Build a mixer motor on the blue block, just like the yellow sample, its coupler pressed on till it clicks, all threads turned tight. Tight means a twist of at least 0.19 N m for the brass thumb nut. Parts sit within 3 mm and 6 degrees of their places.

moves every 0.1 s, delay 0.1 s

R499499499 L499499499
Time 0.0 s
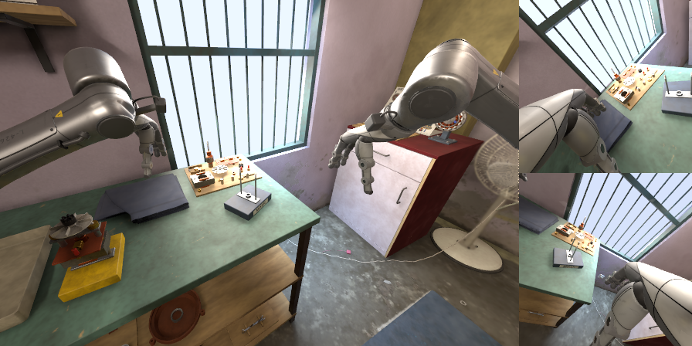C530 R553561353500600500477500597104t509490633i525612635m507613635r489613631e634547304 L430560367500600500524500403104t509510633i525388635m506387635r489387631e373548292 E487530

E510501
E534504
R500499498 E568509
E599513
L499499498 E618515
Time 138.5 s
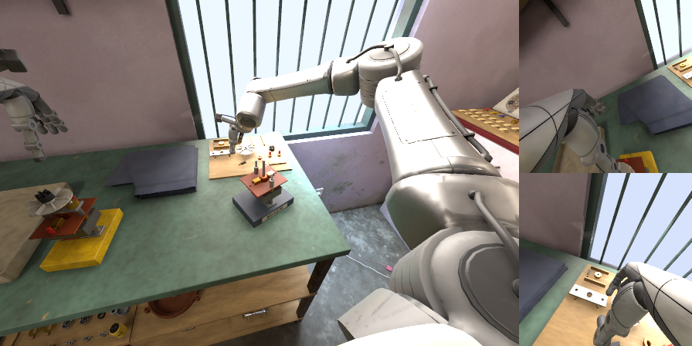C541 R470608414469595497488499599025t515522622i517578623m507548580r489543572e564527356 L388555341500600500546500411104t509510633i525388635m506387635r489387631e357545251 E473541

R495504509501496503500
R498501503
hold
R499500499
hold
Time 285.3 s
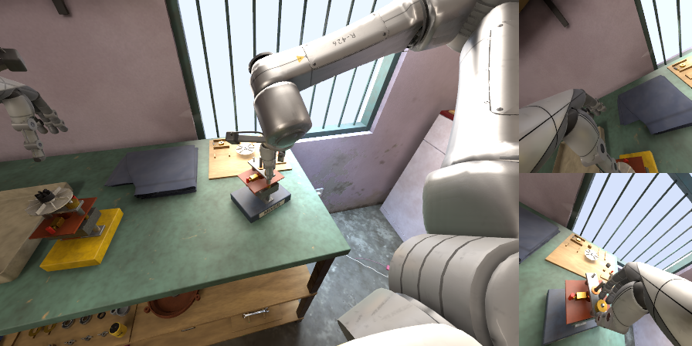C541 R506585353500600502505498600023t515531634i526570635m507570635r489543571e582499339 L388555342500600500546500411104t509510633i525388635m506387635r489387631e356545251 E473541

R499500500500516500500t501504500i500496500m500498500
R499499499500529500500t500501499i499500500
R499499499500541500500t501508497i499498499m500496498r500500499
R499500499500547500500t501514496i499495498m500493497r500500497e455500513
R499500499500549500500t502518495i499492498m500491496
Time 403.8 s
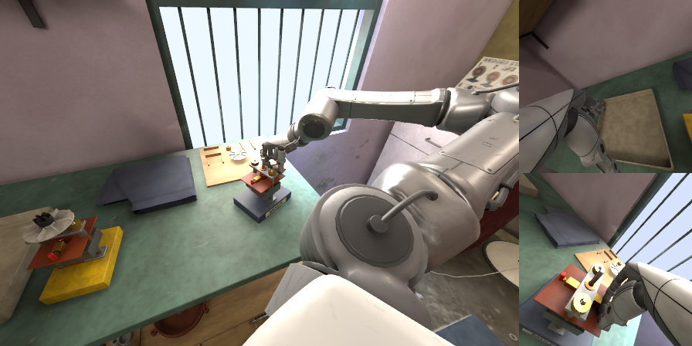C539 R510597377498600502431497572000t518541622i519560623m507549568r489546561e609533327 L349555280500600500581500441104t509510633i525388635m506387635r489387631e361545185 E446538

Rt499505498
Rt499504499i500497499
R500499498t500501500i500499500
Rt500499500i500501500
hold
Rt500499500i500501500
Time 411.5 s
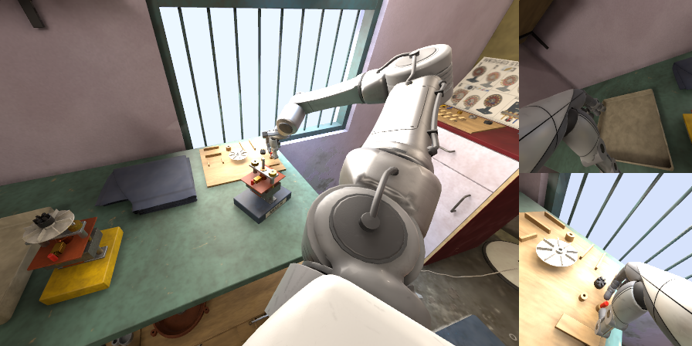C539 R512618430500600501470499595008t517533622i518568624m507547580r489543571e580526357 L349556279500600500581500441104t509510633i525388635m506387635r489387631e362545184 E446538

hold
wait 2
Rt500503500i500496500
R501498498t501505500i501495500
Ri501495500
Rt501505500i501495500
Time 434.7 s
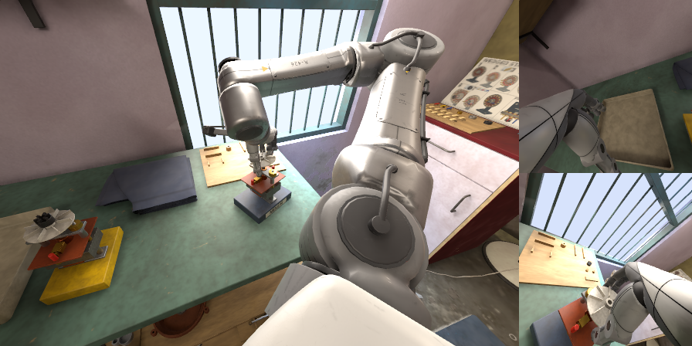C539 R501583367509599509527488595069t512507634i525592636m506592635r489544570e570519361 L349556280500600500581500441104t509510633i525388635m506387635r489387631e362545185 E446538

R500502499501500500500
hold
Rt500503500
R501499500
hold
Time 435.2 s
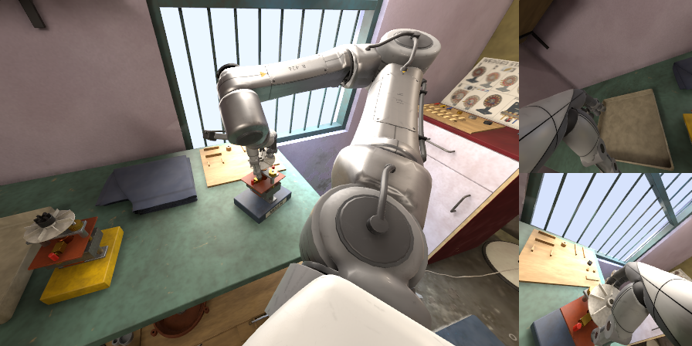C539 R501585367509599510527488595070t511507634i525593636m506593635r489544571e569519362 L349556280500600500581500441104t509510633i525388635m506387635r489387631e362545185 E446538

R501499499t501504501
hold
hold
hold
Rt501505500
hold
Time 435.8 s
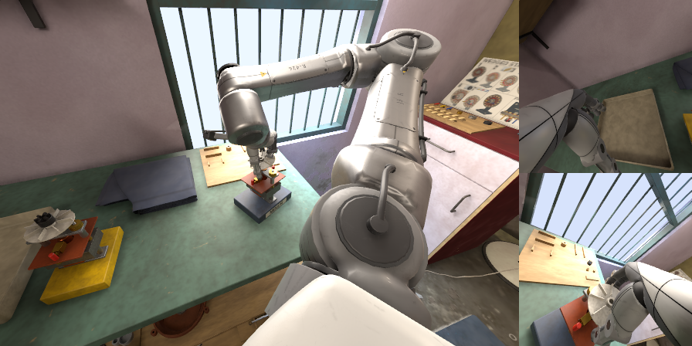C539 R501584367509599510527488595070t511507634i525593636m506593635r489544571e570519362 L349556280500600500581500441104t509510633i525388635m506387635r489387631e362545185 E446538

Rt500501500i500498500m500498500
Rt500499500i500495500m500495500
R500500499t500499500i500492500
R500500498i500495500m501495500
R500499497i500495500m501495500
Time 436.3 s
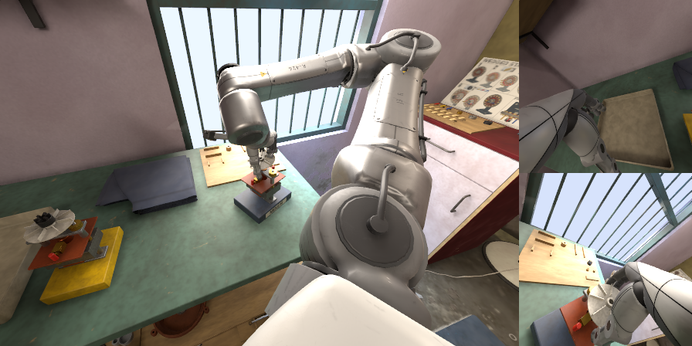C539 R501585366509599510527488595066t511506634i525587636m506588635r489544571e569519362 L349556280500600500581500441104t509510633i525388635m506387635r489387631e362545185 E446538

Ri500501500m500495500
R500499498t500505500i500499500m499500500
R500499498t501510500i500497499m500500499r500500498
Rt501513500i500493499m500498499r500500497
Rt500511500r500500497
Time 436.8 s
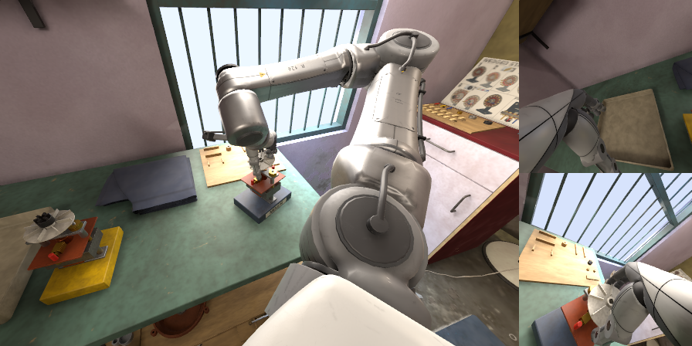C539 R500585366509599510527488595060t512509634i526587635m507585634r489544570e569519362 L349556280500600500581500441104t509510633i525388635m506387635r489387631e362545185 E446538

Rt500511500i499490500m500495500r500500497
Rt500510500r500500497
Rt500510500r500500497
R500498498t500510500i499492500r500501497
R500497498t500511500r500501497
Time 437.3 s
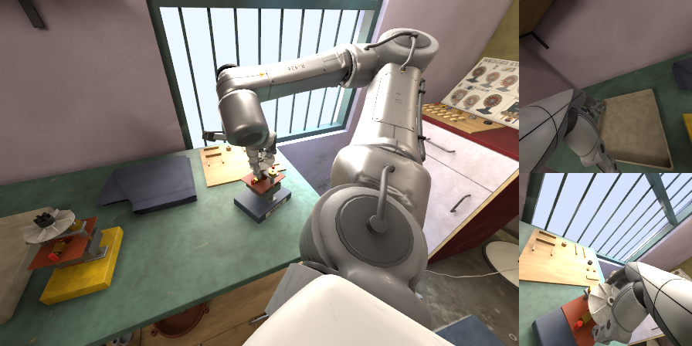C539 R500585366509599510527488595056t512511634i526586635m507580634r489544565e569519362 L349556280500600500581500441104t509510633i525388635m506387635r489387631e362545185 E446538

R501496498500500501500t500511500r500501497
R501494499499500503500t500510499i499491499r500501497
R501493499498500506500t500510499
R501492499498500508500t500510500r500501499
R501492498497500509500t499510500
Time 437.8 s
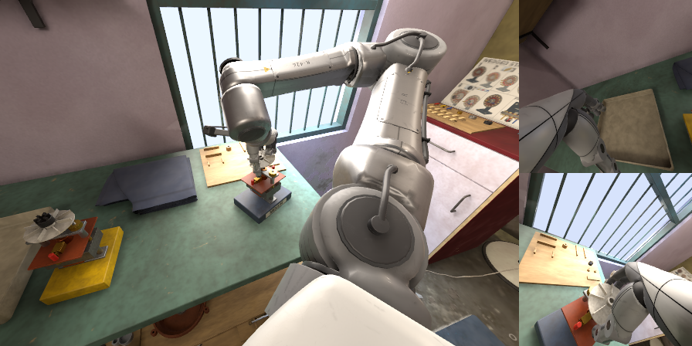C539 R500582366503600508528491596055t512512633i526586635m507580634r489546561e574520359 L349556280500600500581500441104t509510633i525388635m506387635r489387631e362545185 E446538

R501492499496500510500t499510500
R501493499497500510500t499510500
R501494499498500509500t499510500
R500496499498500506500t499510500
R500497499499500503500t499511500
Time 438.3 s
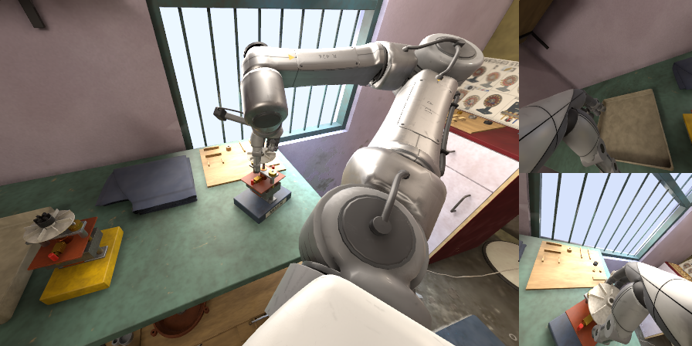C539 R500579365487599503529501596056t512511634i526586635m507580634r489546561e584522352 L349556280500600500581500441104t509510633i525388635m506387635r489387631e362545185 E446538

Rt499511500
R500499498500500501500t499511500
Rt499510500
Rt499510500
R501499499t499511500
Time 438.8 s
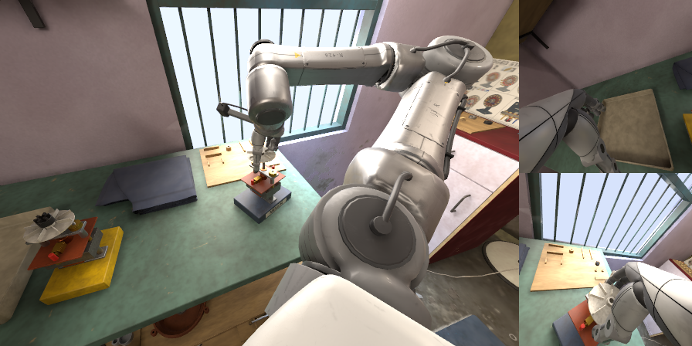C539 R499579365485599502529502596056t512511634i526586635m507580634r489546561e585522352 L349556280500600500581500441104t509510633i525388635m506387635r489387631e362545185 E446538

Rt499511500
Rt499511500
R502499501t499511499
R504500504t499511499
R505500506t499510499
R505500505t499510500
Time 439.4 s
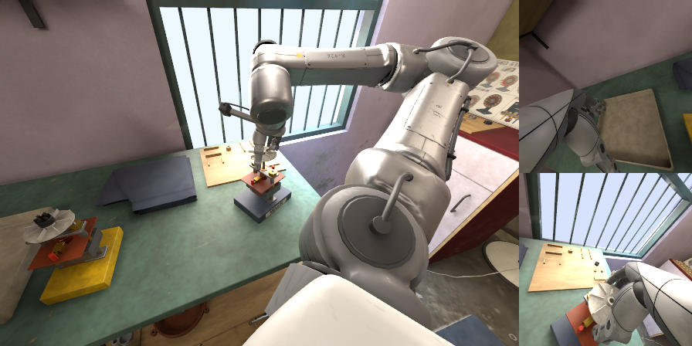C539 R501579367485599502529502596055t512512634i526586635m507580634r489546561e587523350 L349556280500600500581500441104t509510633i525388635m506387635r489387631e362545185 E446538

R503500503t498510500
R502499501t498510500
Rt498510500
Rt498510500
Rt498510500
Rt498511500
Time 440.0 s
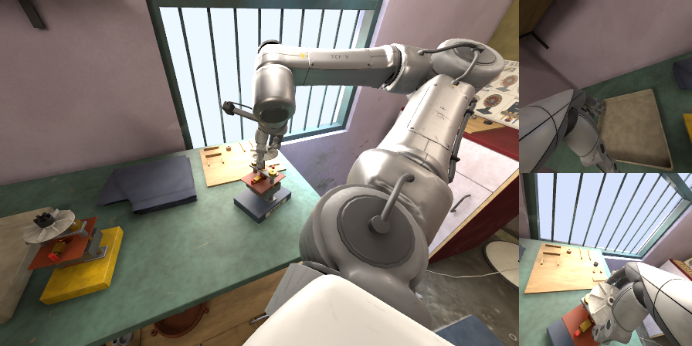C539 R501579368485599502529502596056t512511634i526586635m507580634r489546561e588523350 L349556280500600500581500441104t509510633i525388635m506387635r489387631e362545185 E446538

Rt498511500
Rt498511499
Rt498511499
R500500498t498511499
R500501498t498510500
R500501499t498510500
R500500500t498510500
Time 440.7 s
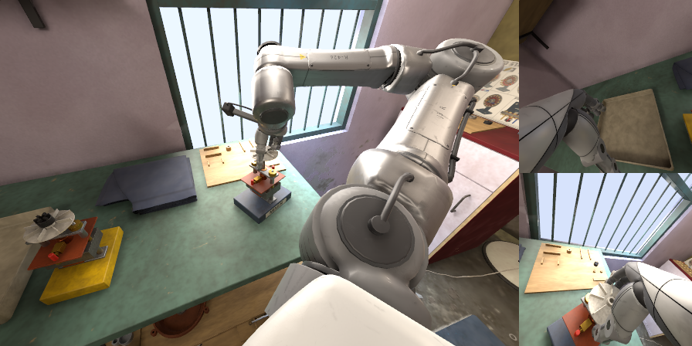C539 R501580368485599502529502596056t512511634i526586635m507580634r489546561e588523350 L349556280500600500581500441104t509510633i525388635m506387635r489387631e362545185 E446538

R500500499t498510500
Rt498510500
R500499497t498510500
R501499497t498511499
Rt498511499
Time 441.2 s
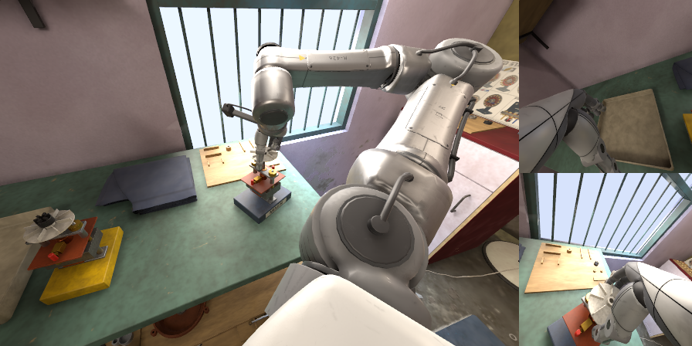C539 R501580368485599502529502596056t512511634i526586635m507580634r489546561e588523350 L349556280500600500581500441104t509510633i525388635m506387635r489387631e362545185 E446538

R502499500t498511499
R501499500t497510500
R500500499t497509500
Rt497510500
R500501499t497510500
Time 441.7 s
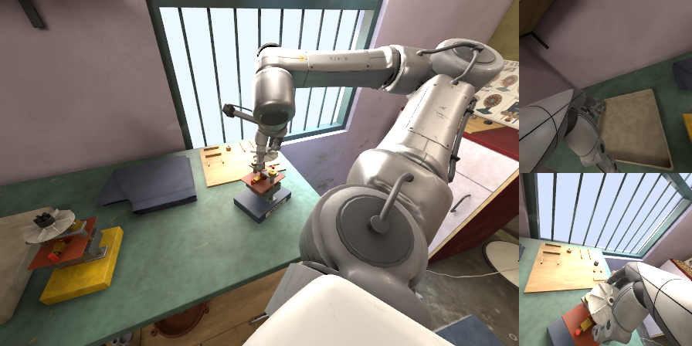C539 R501581368485599502529502596056t512511634i526586635m507580634r489546561e588523350 L349556280500600500581500441104t509510633i525388635m506387635r489387631e362545185 E446538

Rt497511499
R500499498t497511499
Rt497511499
Rt497510500
Rt497509500
Rt497510500
Rt497510499m501499499
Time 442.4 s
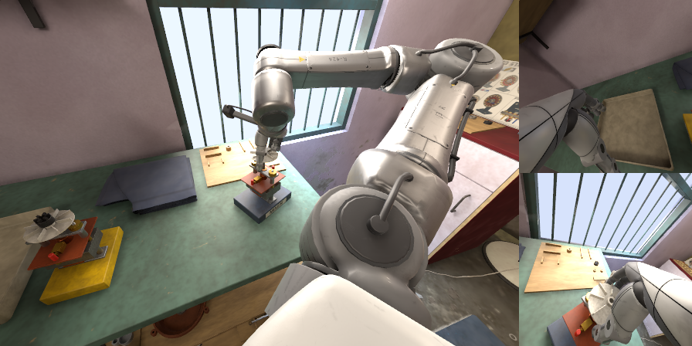C539 R501581368485599502529502596056t512511634i526586635m507580634r489546561e588523350 L349556280500600500581500441104t509510633i525388635m506387635r489387631e362545185 E446538

R500501499500502500500t497511499
R500502499500504500500t497510499i498491500
R501504499500507499500t497510500
R501506499500510499500t497510500
R500507499500512500500t497510499
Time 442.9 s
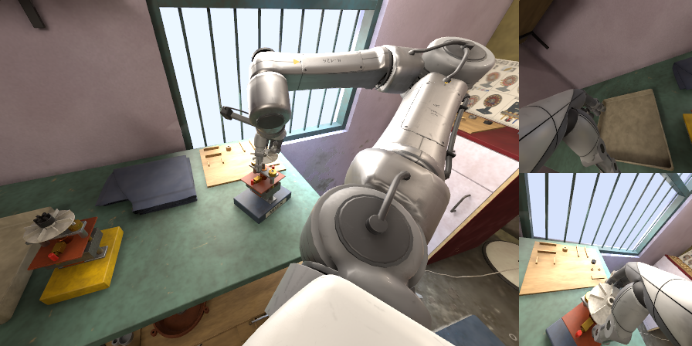C539 R501583368486599503538502592056t512511634i525587635m508579634r489546561e584522353 L349556280500600500581500441104t509510633i525388635m506387635r489387631e362545185 E446538

R500507498500512500500t497511499
R500506498500509500500t497510499i499491499
R500506499500506500500t497510500
R501506499t496510500
R501506498t496510500m500500501
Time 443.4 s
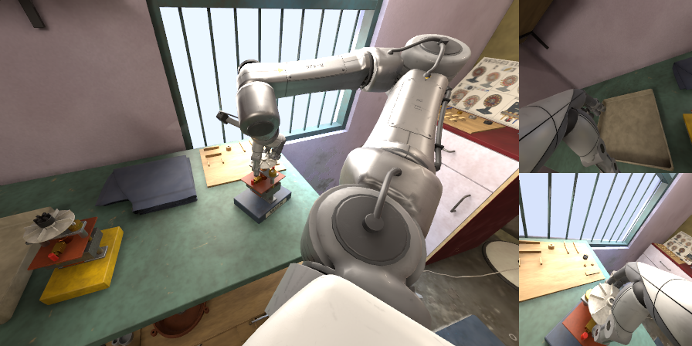C539 R501587369486599505551503586055t512511633i525586635m508579633r489546561e579521356 L349556280500600500581500441104t509510633i525388635m506387635r489387631e362545185 E446538

R500504498t496511500
R500502499t496511499
Rt496511500
Rt496511499m500499499
Rt496510499
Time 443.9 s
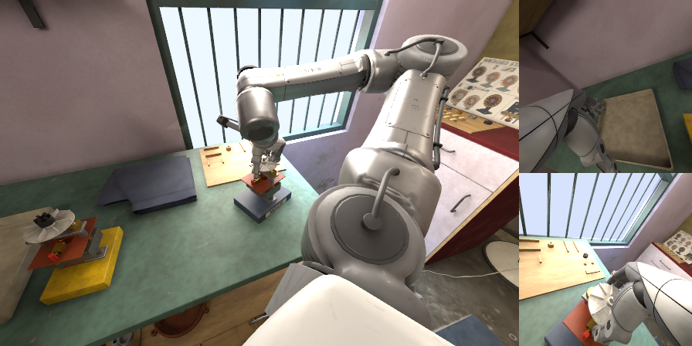C539 R501589368486599505551503586056t512511634i525586635m508580634r489546561e578521357 L349556280500600500581500441104t509510633i525388635m506387635r489387631e362545185 E446538

Rt496511499i500492500
Rt497508500i500494500
Rt499502500i500498500
Rt500499500i499500500m500501500
Ri499500500
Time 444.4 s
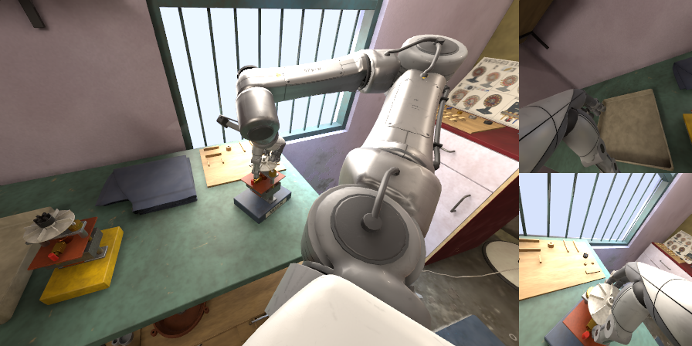C539 R501589368486599505551503586058t512510633i526587635m508579634r489546561e578521357 L349556280500600500581500441104t509510633i525388635m506387635r489387631e362545185 E446538

Rt500499500i499500500m500502500
Ri500501500
Rt500498500i500503500m500503500
Rt499494500i500507500m500509501r500499503
Rt498490500i500511500m500516501r500499506
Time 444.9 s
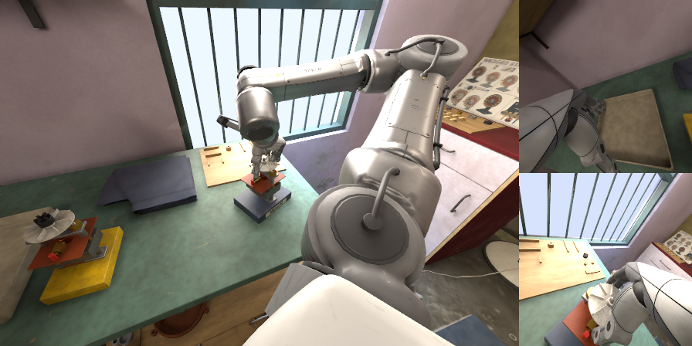C539 R501589368486599505551503586063t512507633i525590635m508583634r489546561e578521357 L349556280500600500581500441104t509510633i525388635m506387635r489387631e362545185 E446538

Rt498490500i500511500m499517501r500499506
Rt499491500i500510500m499515500r500499506
Ri500506500m499509500r500499505
Rt500499500m500505500
Rr500499502
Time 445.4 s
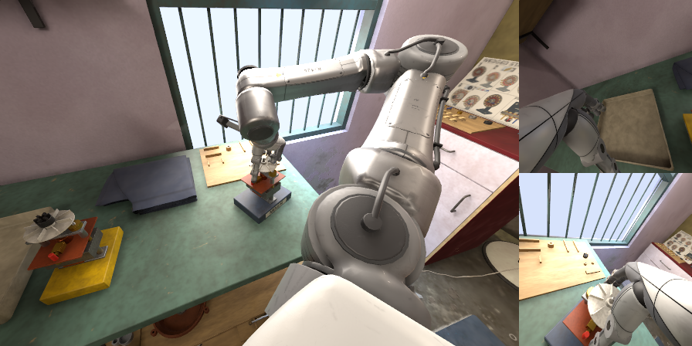C539 R501589368486599505551503586095t509494633i525606635m507605635r489544570e578521357 L349556280500600500581500441104t509510633i525388635m506387635r489387631e362545185 E446538

Rt500502500
R501500498
hold
R500499499
R500498499
hold
R500498499
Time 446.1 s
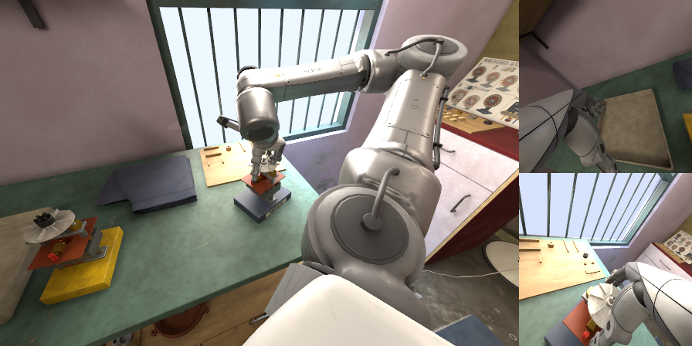C539 R501589368486599505551503586094t510496633i525606635m507606635r489543571e578521357 L349556280500600500581500441104t509510633i525388635m506387635r489387631e362545185 E446538

R500498499
R501497499
hold
R500497498
R500493498
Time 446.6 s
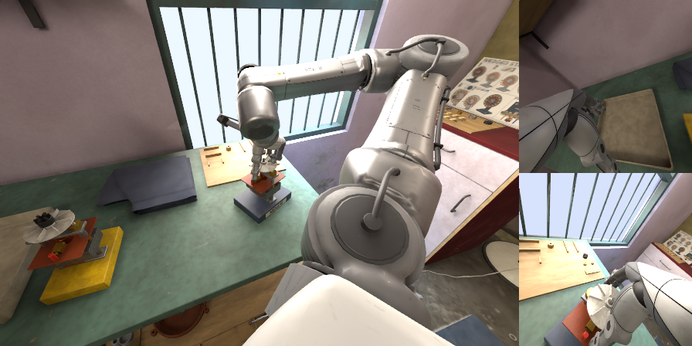C539 R502588368486599505551503586094t510496633i525606635m507606635r489543571e579521356 L349556280500600500581500441104t509510633i525388635m506387635r489387631e362545185 E446538

R500487499
R500481499500498499500
R500477499500496498500
R500478499501493495500
R499481499501492494500
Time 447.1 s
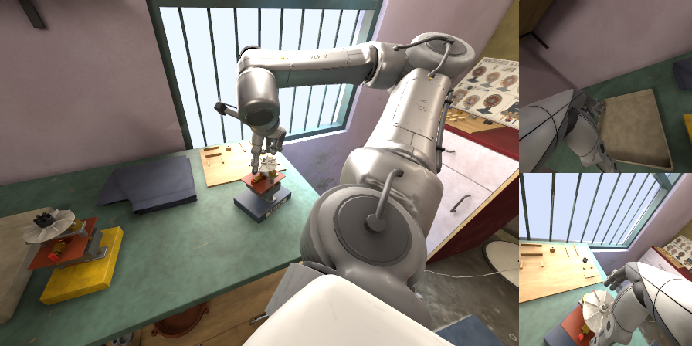C539 R501580368488599505547502588094t510496633i525606635m507606635r489543571e580521355 L349556280500600500581500441104t509510633i525388635m506387635r489387631e362545185 E446538

R499486498500493495500
R500491498500495497500
hold
R500498499
hold
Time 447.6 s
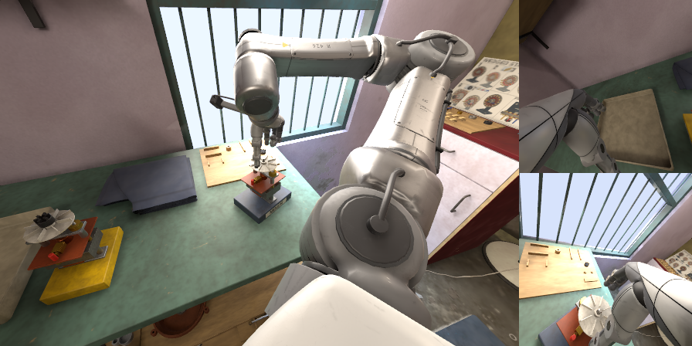C539 R501575368494600504539498592094t510496633i525606635m507606635r489543571e580520356 L349556280500600500581500441104t509510633i525388635m506387635r489387631e362545185 E446538

R500499499
hold
hold
R501493498t501505500i500496500m500496500
R500487499500499500500t501508500i500493500m500492500
R500485504t502510500i500490500m500490500
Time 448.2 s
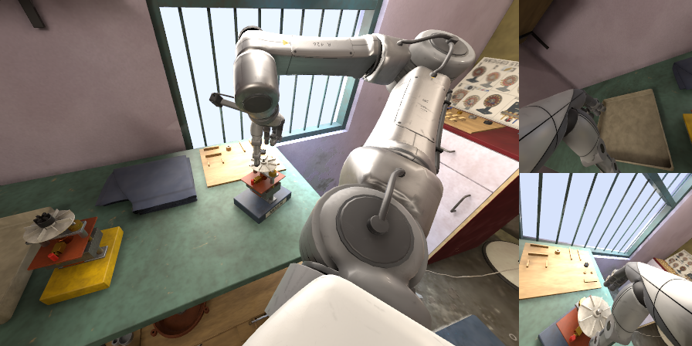C539 R501572368494600504538498592085t510501634i525602635m507602635r489543571e580520355 L349556280500600500581500441104t509510633i525388635m506387635r489387631e362545185 E446538

R501488512t502510500i500490500m500489500
R501498524500499499500t502510500i500490500m500490500
R501509535t502511500i500490500m500489500
R502516542500499499500t502511500i500489500m500489500
R502519547500498499500t502510501i500489500m500489500
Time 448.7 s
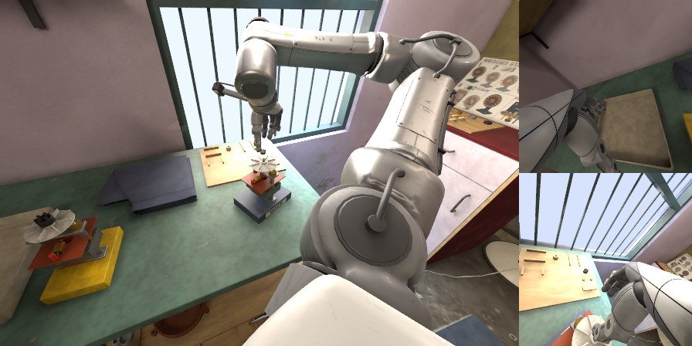C539 R501573383496600503537499593052t513517634i525585635m507584635r489543571e581521355 L349556280500600500581500441104t509510633i525388635m506387635r489387631e362545185 E446538

R502520548501498499500t501509501i500489500m500489500
R502520548501498499500t501507500i500495500m500495500
R502520549501498499500t500503500i500496500m500496500
R502520549501498499500i500499500m500499500
R501520548501498499500t500504499i500497499m500497499r500500499
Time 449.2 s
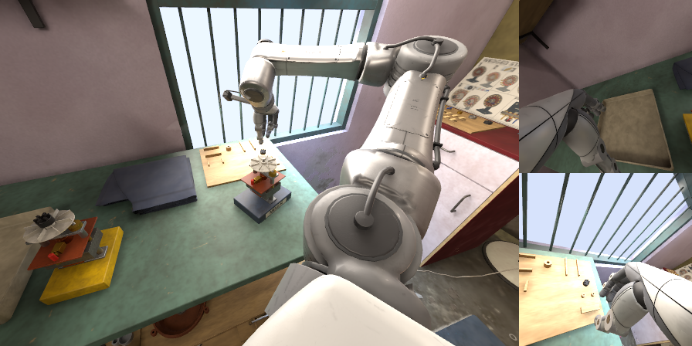C539 R502585410498600501533499594033t514526634i525575635m507574635r489543571e577522358 L349556280500600500581500441104t509510633i525388635m506387635r489387631e362545185 E446538

R501519548t500501500i500499500m500499500r500501500
R502520548501499499500t500502500i500499500r500501500e480502513
R501521546501498499500t500505499i500498500m500498500r500500499
R501521538t500500501i501500500m500501500r500499500
R502524528502499500500t500499500i500501500
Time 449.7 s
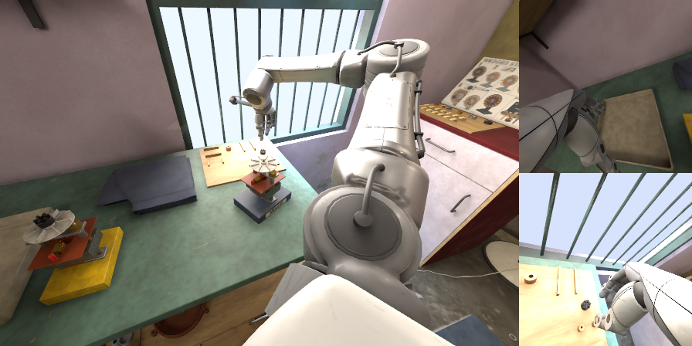C539 R503596434501600500531499595026t515530634i526572635m507572635r489543570e567524364 L349556279500600500581500441104t509510633i525388635m506387635r489387631e362545184 E446538

R501525516502499500500r500500501
R500526507t500499500
R500522501
R500516499
R500508498
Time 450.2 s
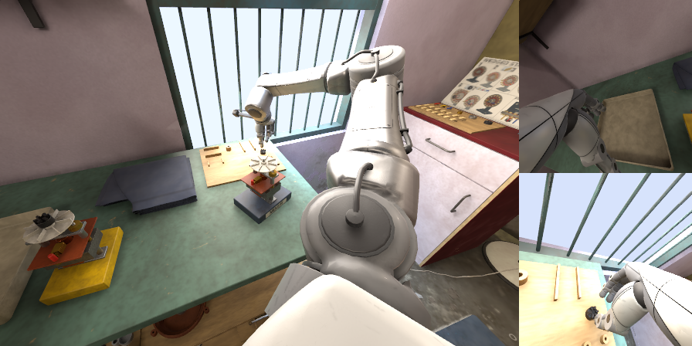C539 R503609439501600502530498595030t515528634i525574635m507574635r489543571e563527367 L349556279500600500581500441104t509510633i525388635m506387635r489387631e362545184 E446538

hold
hold
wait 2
R500503499
R500509498
R500513498
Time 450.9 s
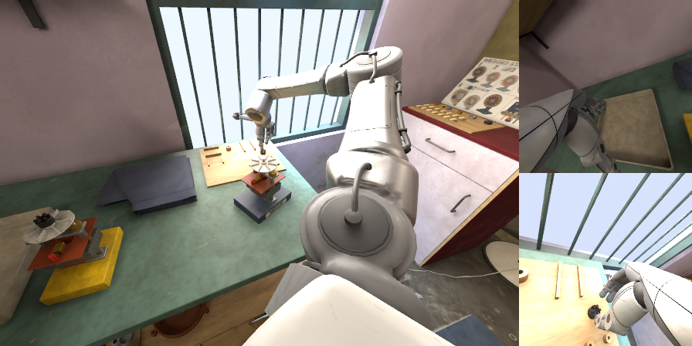C539 R503610439501600502530498595030t515528634i525574635m507574635r489543571e563528367 L349556279500600500581500441104t509510633i525388635m506387635r489387631e362545184 E446538

R500515499
R501513499
R501510498
R500505498
hold
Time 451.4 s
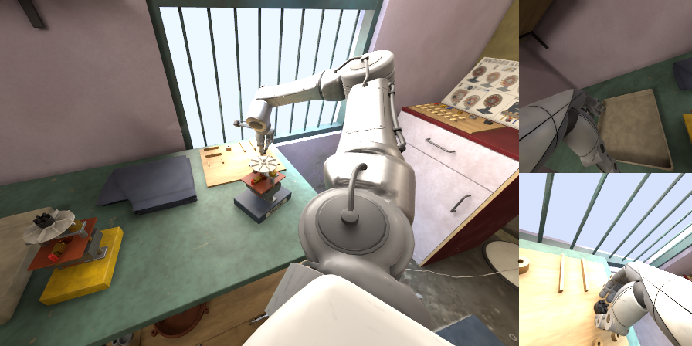C539 R503618439501600502530498595030t515528634i525574635m507574635r489543571e561530369 L349556279500600500581500441104t509510633i525388635m506387635r489387631e362545184 E446538

hold
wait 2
Rt501504500i500497500m500497500
Rt501507500i500494500m500494500
Rt502510500i500491500m500491500
Rt501504500i500490500m500490500
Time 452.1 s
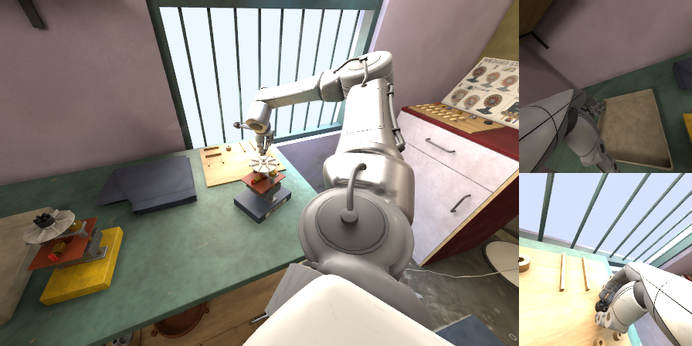C539 R503618439501600502530498595021t516532634i525570635m507570635r489543571e561530369 L349556279500600500581500441104t509510633i525388635m506387635r489387631e362545184 E446538

Rt500503499i500499500m500499500
Rt501513495i499497498m500497497r500500498
Rt503523492i498494497m499494496r500500497
Rt502523492i498490496m499490495r500500497
R501496499t502521493i498488496r500500497
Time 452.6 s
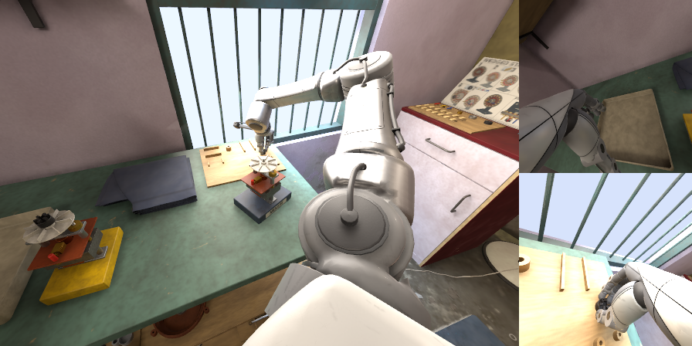C539 R503618439501600502530498595017t516536633i525569636m506568635r489543569e561530369 L349556279500600500581500441104t509510633i525388635m506387635r489387631e362545184 E446538

R501491498t502520493m500489496r500500497
R500483497t502520493m500490496r500500497
R500476496500499500500t502520493r500500497
R500471490500497500500t501520493r500501497
R500471481500495500500t501520493r500501497
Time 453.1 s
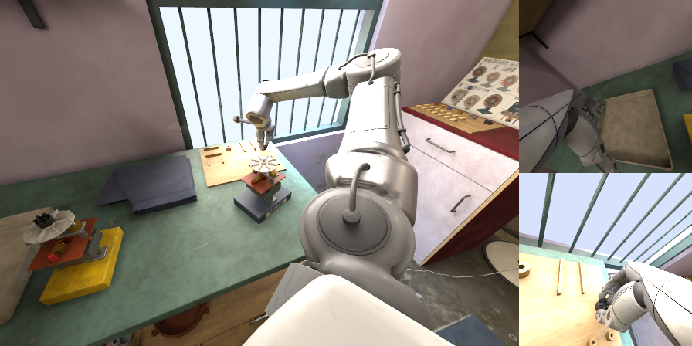C539 R503609437501600502528498596016t516535634i525568635m506568635r489544564e564527366 L349556279500600500581500441104t509510633i525388635m506387635r489387631e362545184 E446538

R501472470500492500500t501520493r500501497
R500472461500489500500t501520493r500501498
R500473455499487500500t501520493
R499473453499487500500t501520493r500502499
R500473453499487500500t501520493
